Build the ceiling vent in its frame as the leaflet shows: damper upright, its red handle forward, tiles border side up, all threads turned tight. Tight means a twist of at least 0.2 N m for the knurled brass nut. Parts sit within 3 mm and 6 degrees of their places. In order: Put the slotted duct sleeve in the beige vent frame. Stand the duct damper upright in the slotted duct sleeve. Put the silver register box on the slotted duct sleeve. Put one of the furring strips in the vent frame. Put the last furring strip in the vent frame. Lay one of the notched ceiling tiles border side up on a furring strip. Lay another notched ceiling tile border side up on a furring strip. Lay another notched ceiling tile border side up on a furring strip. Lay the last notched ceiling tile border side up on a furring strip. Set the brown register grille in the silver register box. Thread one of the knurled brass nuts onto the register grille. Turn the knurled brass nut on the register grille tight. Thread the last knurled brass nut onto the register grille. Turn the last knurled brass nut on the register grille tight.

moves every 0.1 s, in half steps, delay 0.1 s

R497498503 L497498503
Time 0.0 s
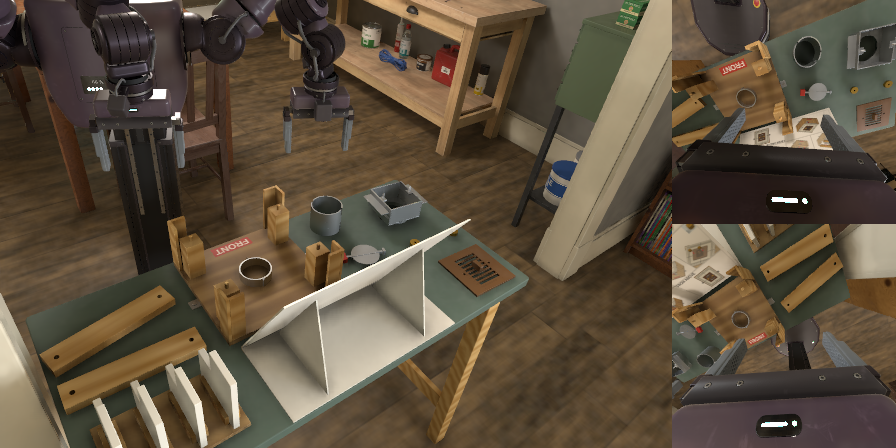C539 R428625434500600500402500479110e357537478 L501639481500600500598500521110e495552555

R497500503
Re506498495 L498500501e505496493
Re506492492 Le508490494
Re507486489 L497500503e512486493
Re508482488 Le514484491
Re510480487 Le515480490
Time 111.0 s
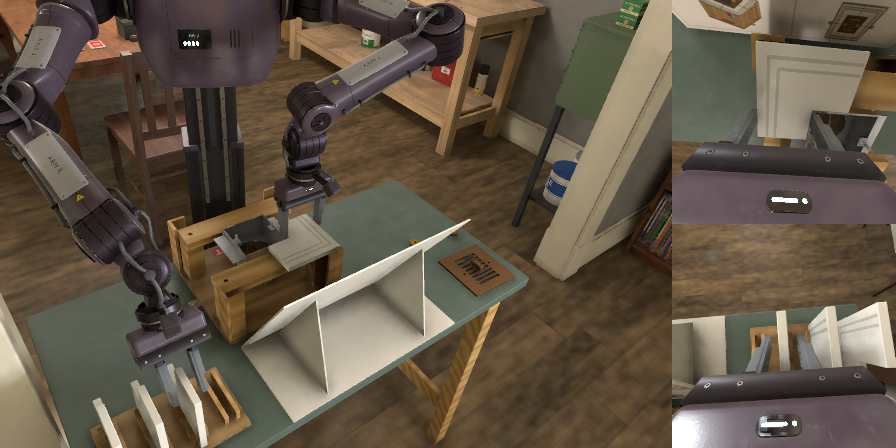C539 R457685362530586460420500440036e380607439 L495678462500600499419500441076e555577493

hold
R498498504500500500464 L499498502500500500514
hold
hold
hold
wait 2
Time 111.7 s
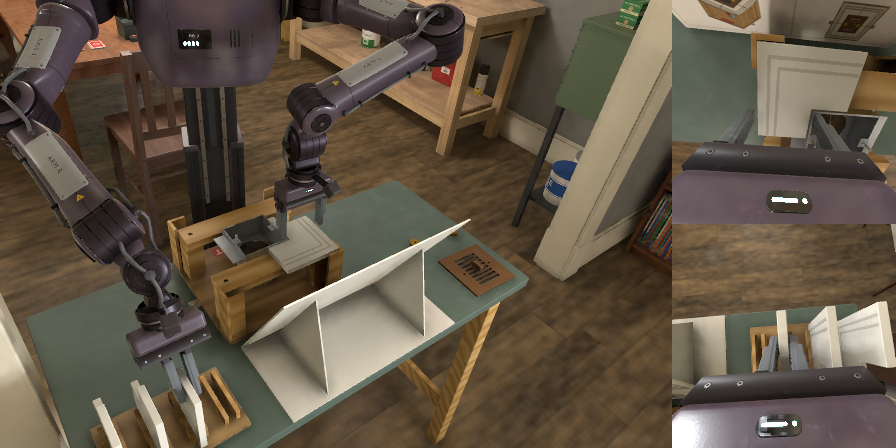C539 R457685363530586460420500440012e380607439 L496678462500600500419500441090e555577493

hold
hold
R499490502 L499490502
R499476502 L499476502
R500450504502500501500 L496456500496496503500
R501422512503498499500e491468487 L487434499495490506500
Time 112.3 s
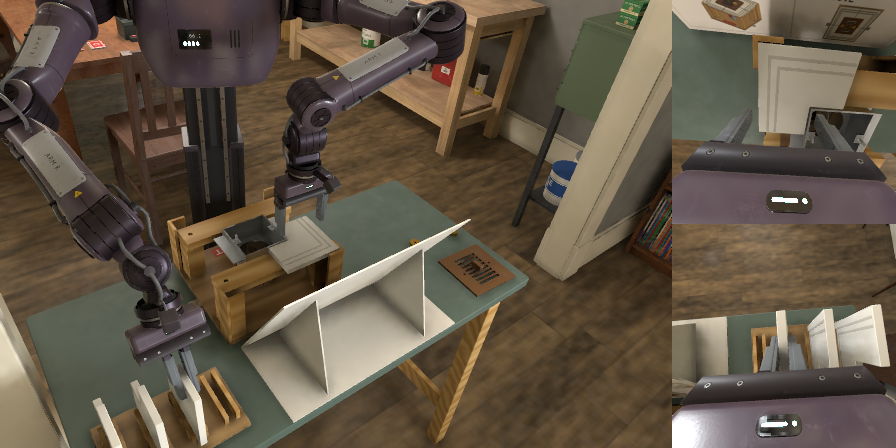C539 R457680363530587460420500441011e378605438 L495673462499600498420498440090e556575494

R509408533512494493500 L470424493490478513500
R516412565529486485500 L450426485480462519500
R526422592541480479500 L434432480477452527500e511488519
R530428607547476476500 L427436477476448533500e506490511
R532438615550474473500e504488495 L428446475476450533500
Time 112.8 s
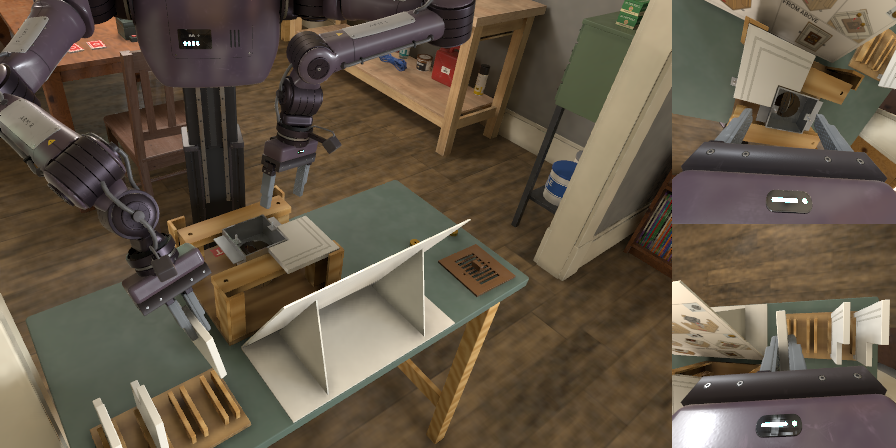C539 R461659378544589485428524435011e374599436 L483655458485597480445475420090e559571499

R534448622553472472500e503480493 L433462478481458531500
R532464621550474473500e502478492 L444476483486468525500
R528482615547476476500e503484495 L458484487491478520500
R525498607543478478500e509494495 L469494490494486513500
R524510600540480481500e512498497 L482508492
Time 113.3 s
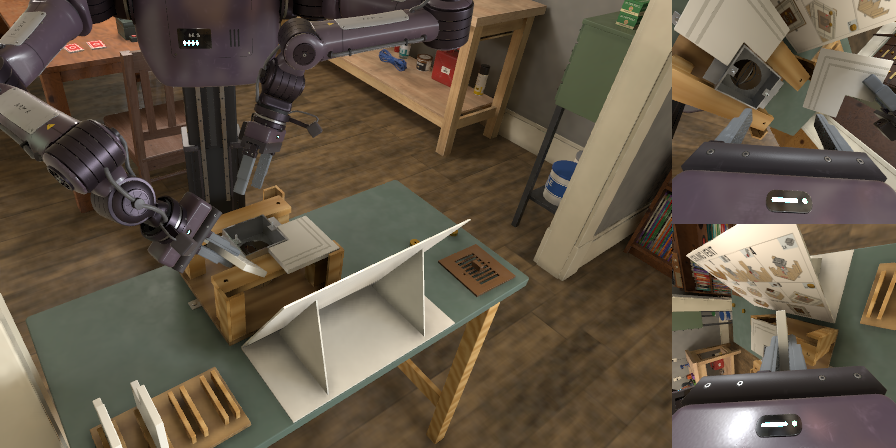C539 R470650412561569539456570444011e373595435 L467647452473587459482454413090e557572496

R521512587534482483500e516504499 L488516492499498502500
R516508569526486486500e518512500 L492516494
R511506552519490489500 L496510498
R505504536512492493500
R501502521508496497500 L499500502
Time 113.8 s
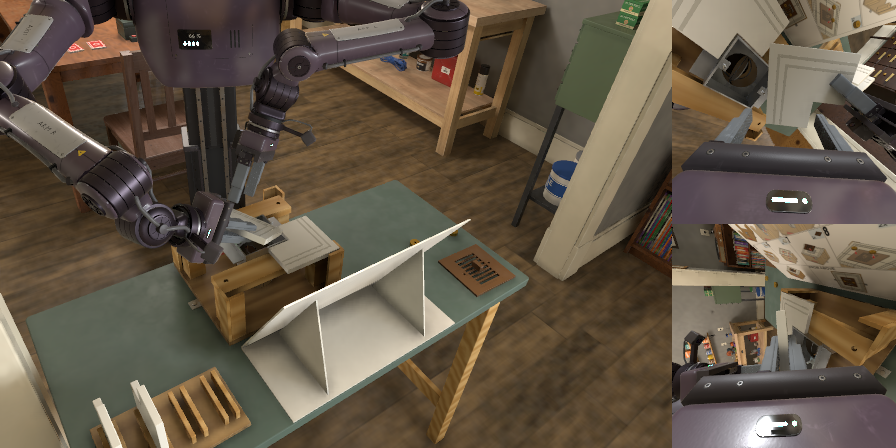C539 R474653428562551560471585457011e374597436 L466650450473587459483453413090e556574494

R500500509
hold
hold
L496504498497500501507
L494512493
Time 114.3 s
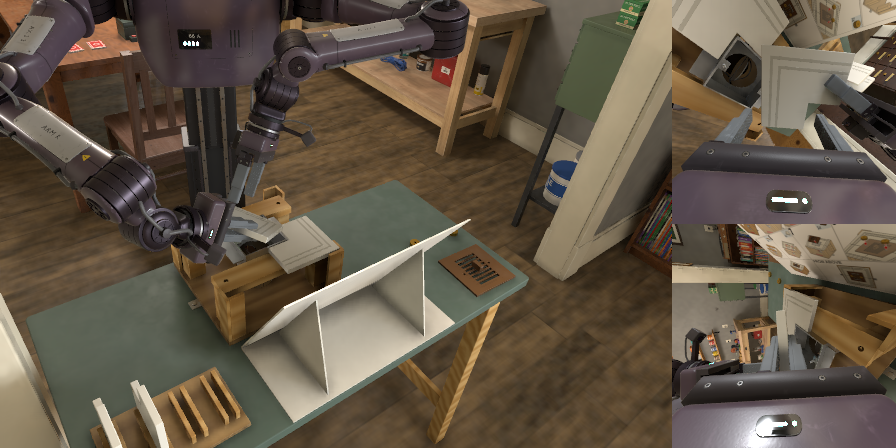C539 R474653429561550561472586458011e375598436 L466650450472587458483453413090e556575494

L493520490
L493522488
L492520489
L494516495
L496508498
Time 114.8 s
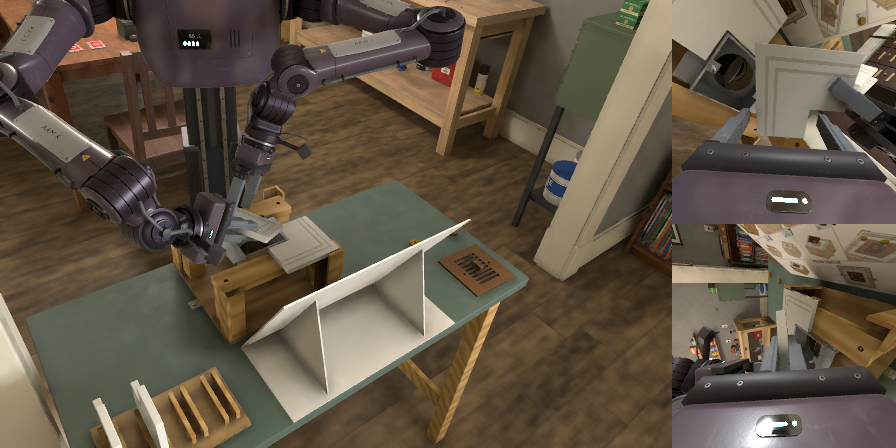C539 R474653429561550561472586458011e375598436 L464656446472586458484452414097e555578492

hold
hold
L498498504500500500468
hold
L499498502
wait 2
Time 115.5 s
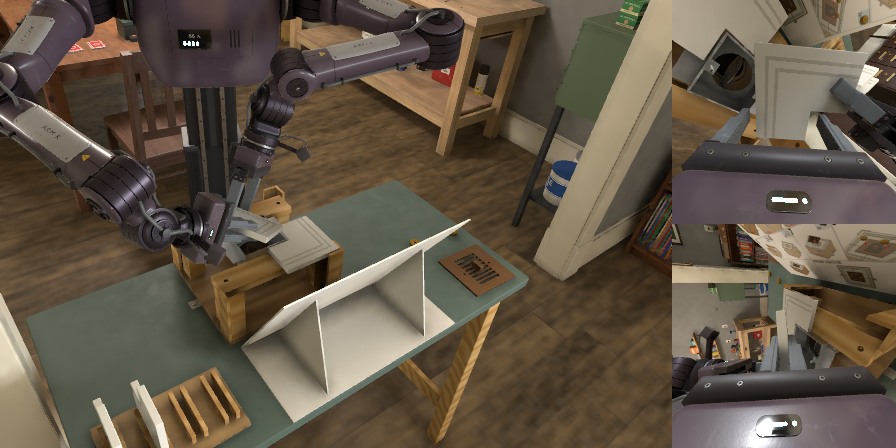C539 R474653429561550561472586458011e375598436 L464657446472586458484452414086e554579492

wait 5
R500498504500500500525
hold
hold
hold
hold
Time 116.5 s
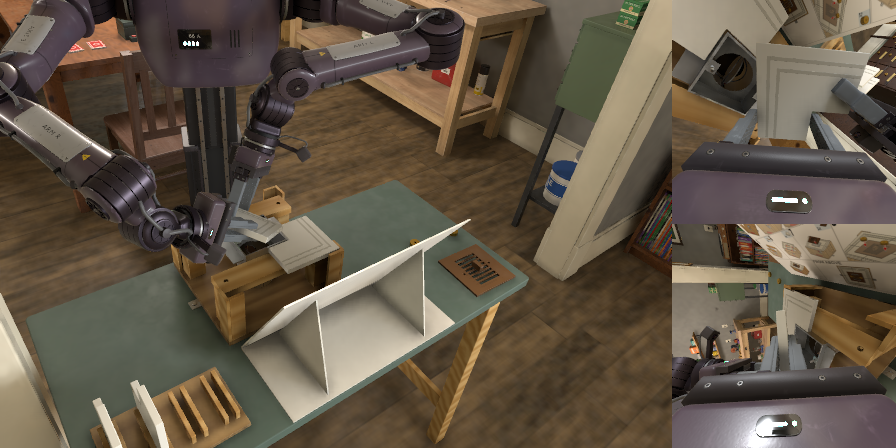C539 R474653429561550561472586458011e376598436 L464657446472586458484453413076e554579492

hold
hold
hold
R493494497
R482486487
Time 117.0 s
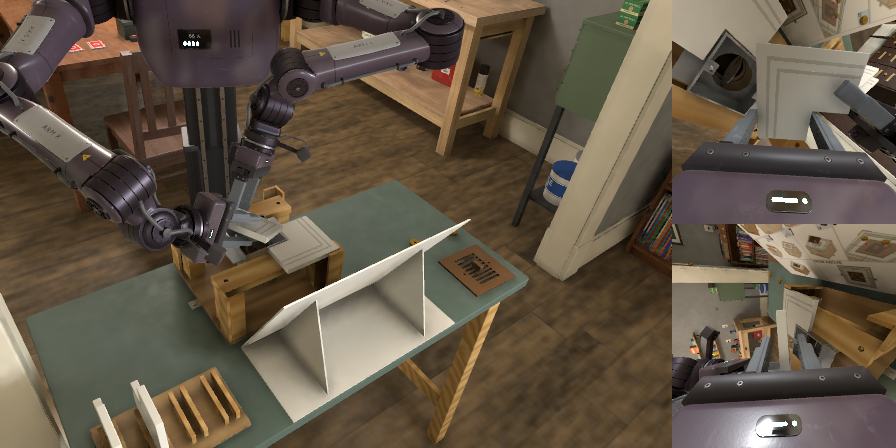C539 R474653429561550561472586458036e376598436 L464657446472586458484452414076e554579492

R465474470e495462491
R447462449497502501500e489438486
R440476425486508507500e485436489 L500500509503496499500
R444510407469516514500 L501504522507486499500
R451540397456522523500 L501510545519470498500e472508471
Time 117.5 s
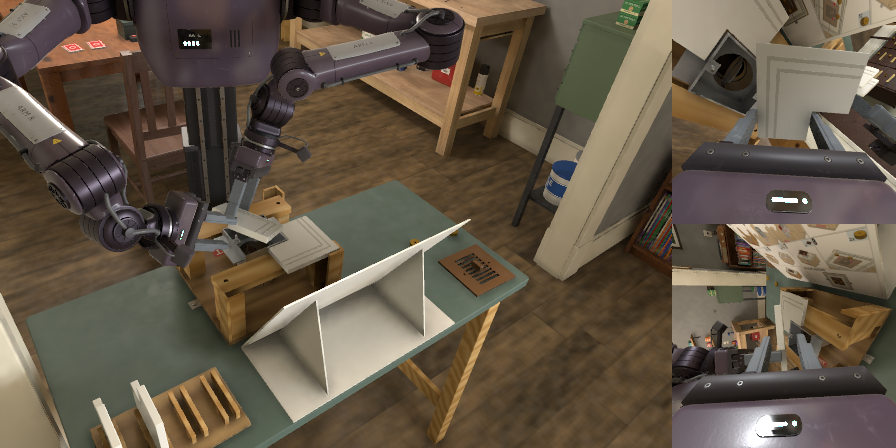C539 R462647414562556554467582453036e370586434 L464657447473587459486454412076e553579491

R454556390447526528500 L504520571531450495500e449512449
R456562382443530528500 L506522587539438492500e433496436
R453564379440530529500 L503522592542436491500e428460433
R453560383442530530500 L505520588539438492500e432438448
R457552394447528528500 L506518576535446492500e445444466
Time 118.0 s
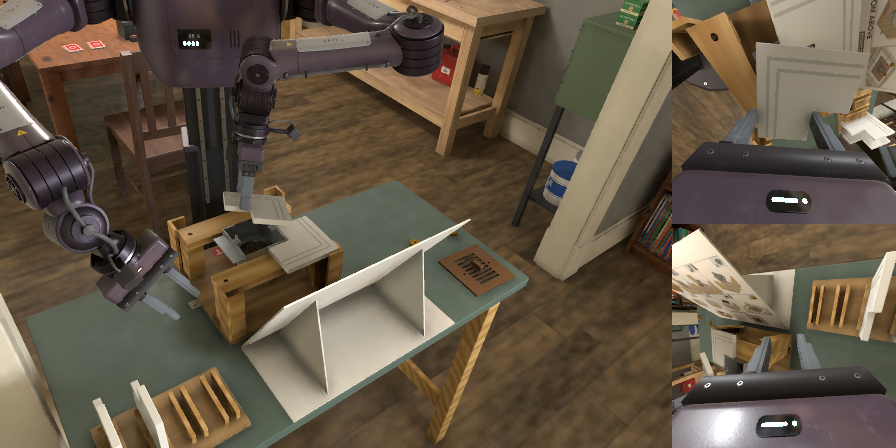C539 R451662385553584507439544434036e365584435 L465662465492597477527480406076e541577478

R465544411455524525500 L506516562529458494500e463462480
R474534428464520521500 L505514546521470497500e478484490
R482522449472514513500 L504518529512482499500e495502496
R489514471481508509500 L504528515504492500500
R493508486489506506500 L498530508
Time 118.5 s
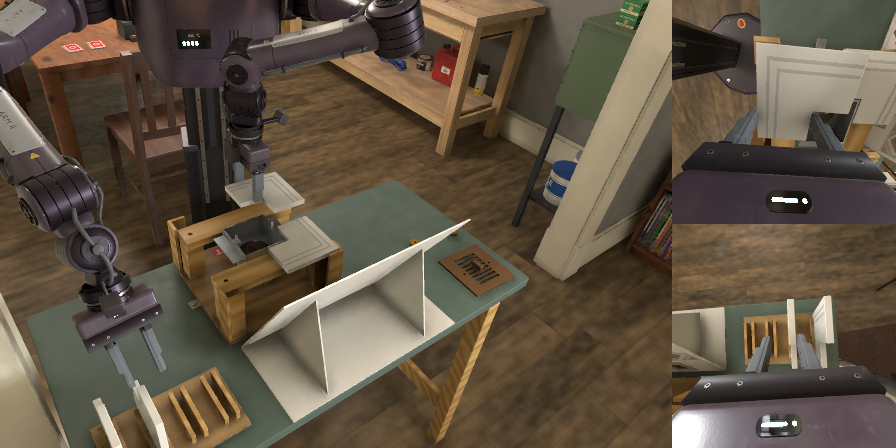C539 R442673361533588465421505439036e367587435 L465667479500600499558499419076e531569472

L498526504
R501500503 L501516503
L503506504
hold
hold
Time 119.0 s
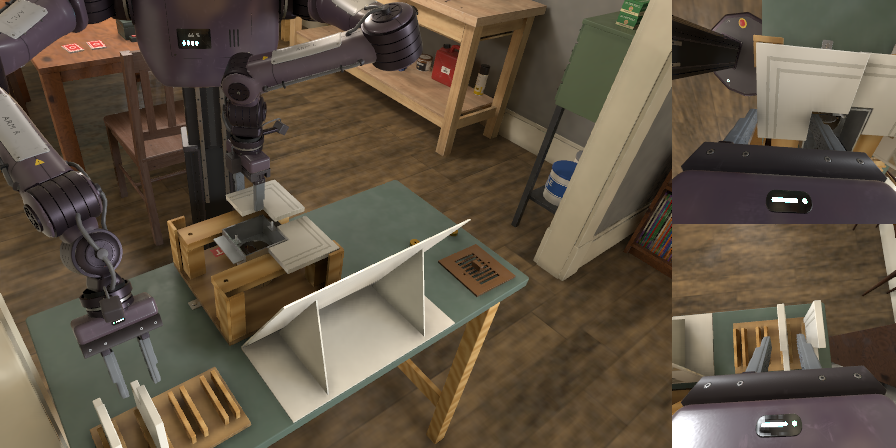C539 R441674358530586460419500441036e368588435 L465673480500600499559499419076e531573472

hold
hold
R503498504
hold
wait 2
R504512495 L501504503503500499500
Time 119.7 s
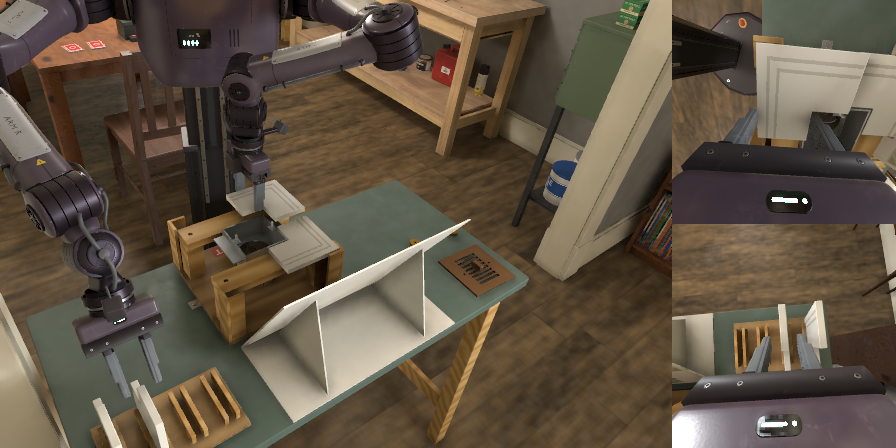C539 R441674359530587460419500441036e368588435 L465673480500600499559499419076e531573472

R510526489500498500500 L501508503
R514536484 L501510503
R515540483 L503508504
R510532487
R507518494 L501500503
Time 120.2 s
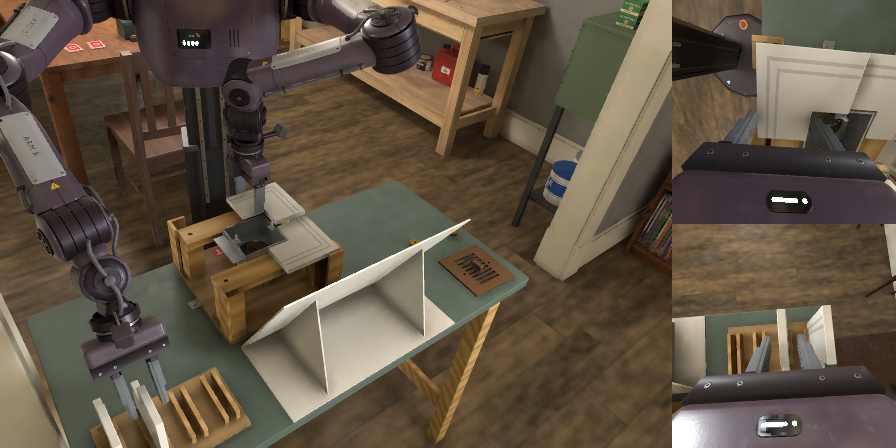C539 R444683354530587460420500440036e376592434 L466675480500600501559500419076e530574472

R504506500
hold
hold
hold
hold
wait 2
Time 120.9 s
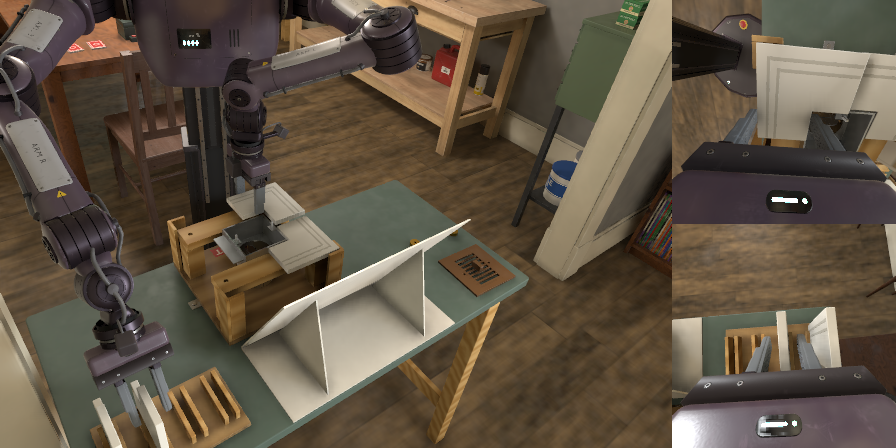C539 R445685353530587460420500440036e379594434 L466676480500600501559500419076e530575472

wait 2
L503500504
L502504505
L500506504
L501506503501500498500
L501508503
L501508503
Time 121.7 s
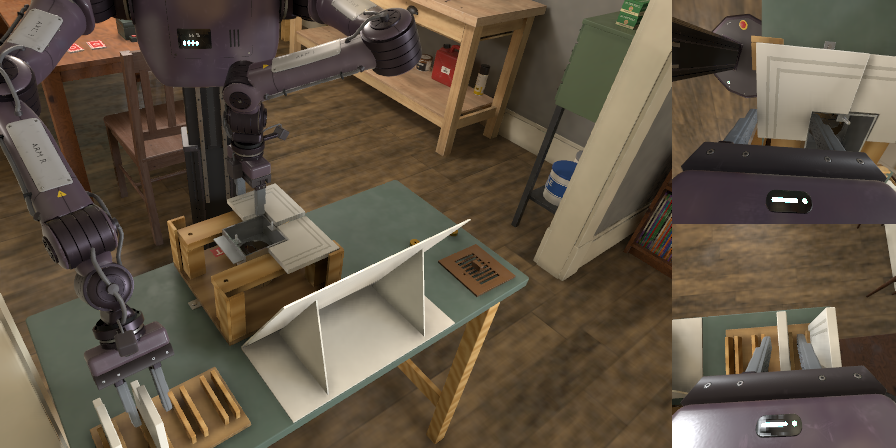C539 R445685353530587460420500440036e379594434 L466677481501600501559500419076e530576471

hold
L500500504
hold
hold
hold
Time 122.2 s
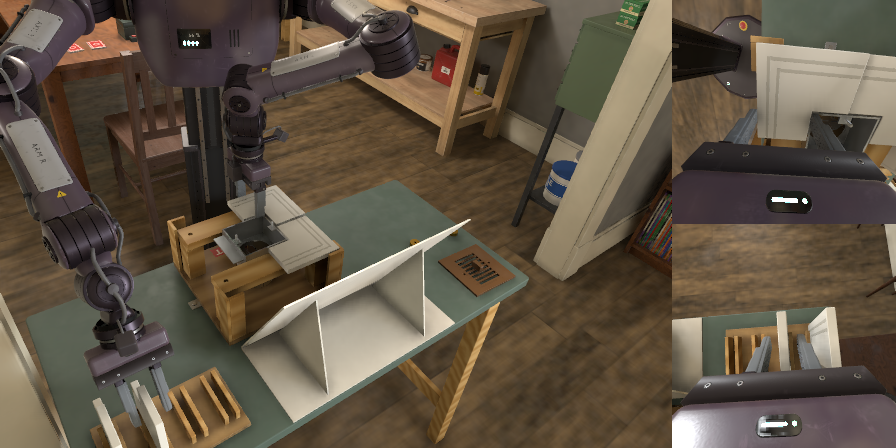C539 R445685353530587460420500440036e379594434 L466678481501600501559500419076e530576471

R499498502500500500464 L501498503500500500514
hold
R500498504
hold
hold
L499500502
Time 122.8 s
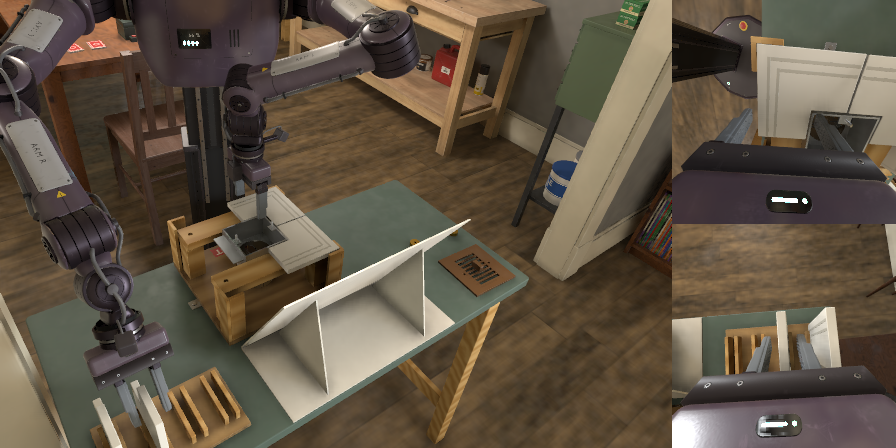C539 R445685353530587460420500440022e379594434 L466678481501600501559500419090e530576471

hold
hold
R501490503 L501490503
R501474503 L501474503
R500448504 L503456499498494504500
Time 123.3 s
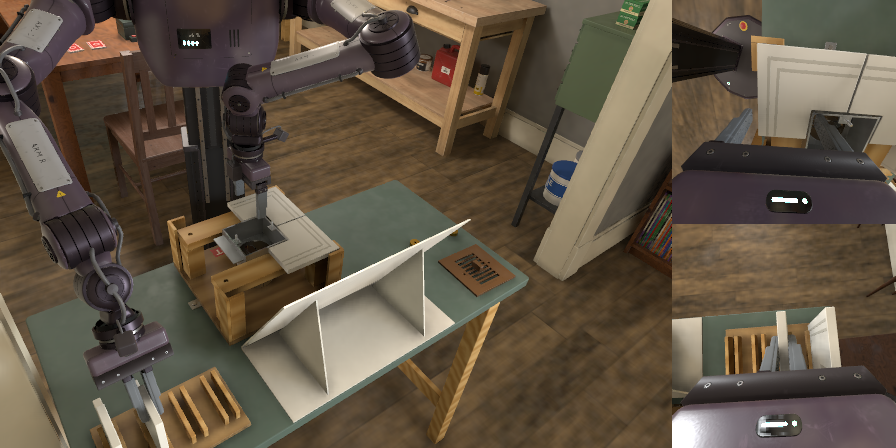C539 R445685353530587460420500440011e379594434 L466677481501600501559500419090e530576471

R501422512501500498500 L504442491497486507500
R510412531502502490500 L510444478495472515500e562470542
R517416559503504479500e435476512 L517458464492452527500e594482573
R525424584505506471500e421484523 L522466448489434537500
R529428598505508465500e422496530 L527466438490426544500
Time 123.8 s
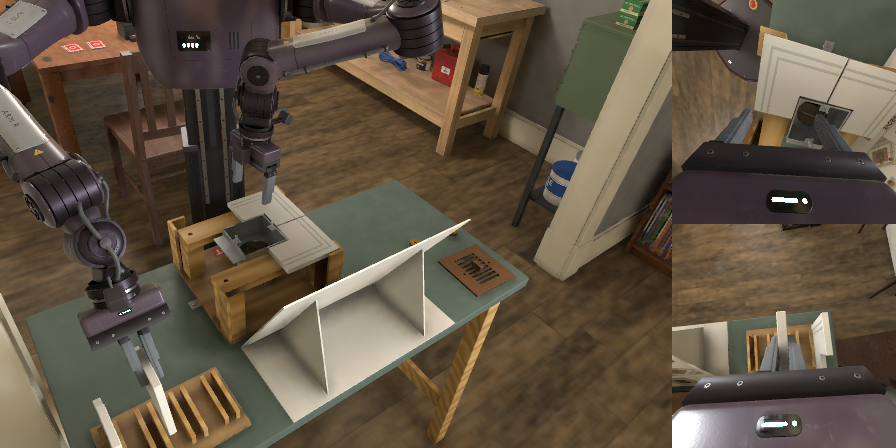C539 R447663362538583460419510442011e361586437 L468663474486599494579508440090e550569487

R531438609506508463500 L530466437495426548500
R531442612507508461500 L528464440499430550500
R531452614510506460500 L524468445500440547500
R532466616511506459500 L520474452504450539500
R531480618512506461500e454518542 L515478463503462532500
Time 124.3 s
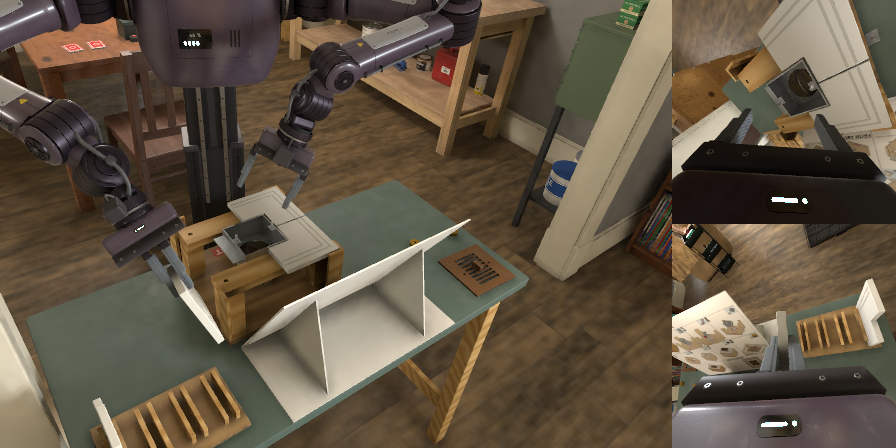C539 R454649389560570462423538449011e344588446 L475655458457586473590543493090e566575515

R531494618512504461500e462516539 L511484472502472525500
R527502612511502463500 L503494479501480516500
R522508599510502469500 L495506487500490509500
R519508582509500476500 L489512490500496504500
R516508565508500479500 L488514492
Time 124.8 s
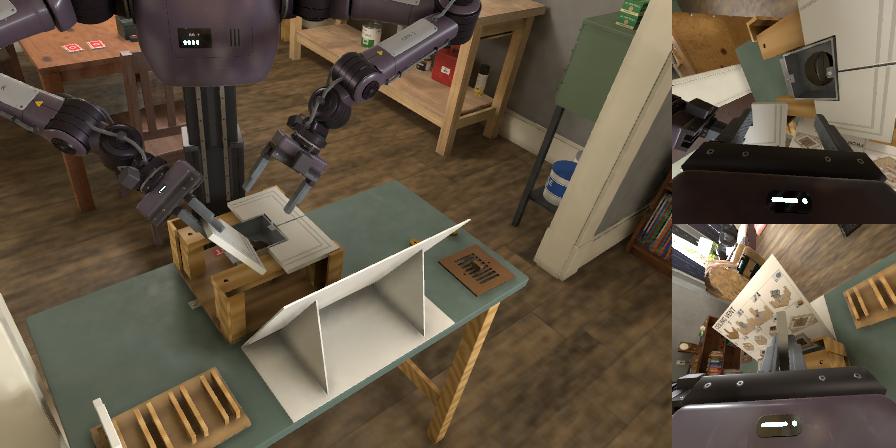C539 R462648422580549466440569459011e333595458 L478653450448577463578560515090e568578523

R511506547505500485500 L491510496
R506502529502500490500 L496504500
R502500519
R502500510501500498500
hold
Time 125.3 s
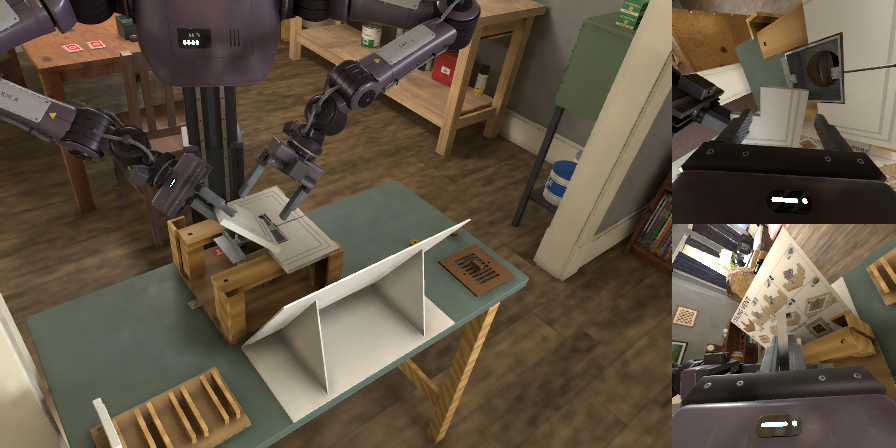C539 R464649431585542468448576462011e332598460 L476655449448577463578561516090e568579521

R499498502
hold
L498502499498500499507
L493508497
L487514494
L485518491
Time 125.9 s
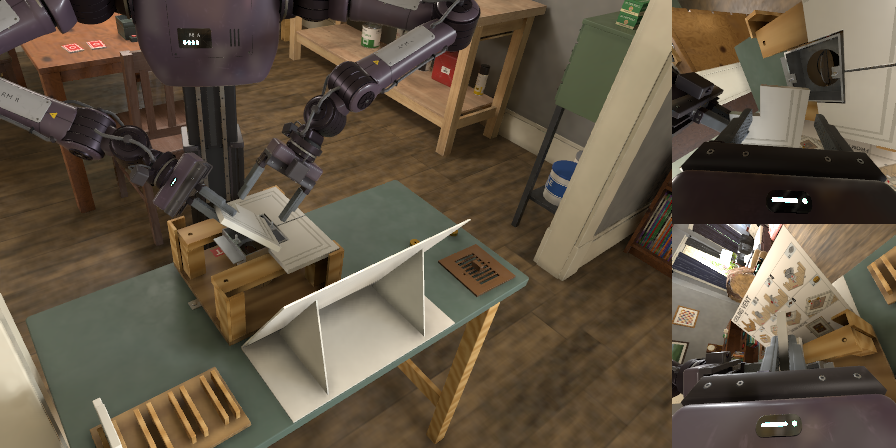C539 R464649431585542468448576462011e332598460 L475656448448577462578561515097e567580519

L485518491
L487516494e493504477
L492510498e494502484
Le497500492
L499500502
